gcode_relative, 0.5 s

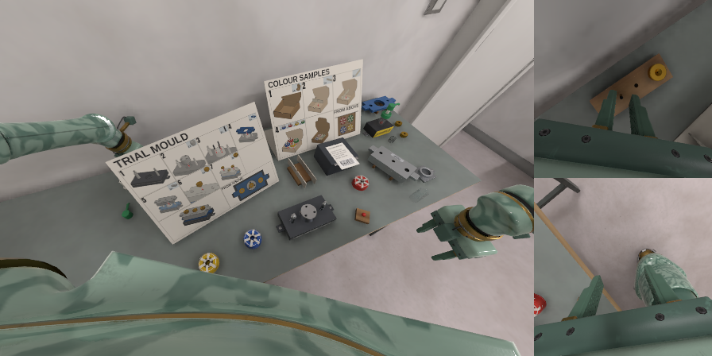R 339 -395 93, -1 0 -100, -96 -28 1, 63. L 483 546 57, 29 -6 -96, -23 -97 -1, 21. Base. Camera 120 14 610, 55 11 -83, 19 -98 0

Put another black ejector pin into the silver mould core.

T2 G91 G1 X-0.4 Y0.6 Z-16.5
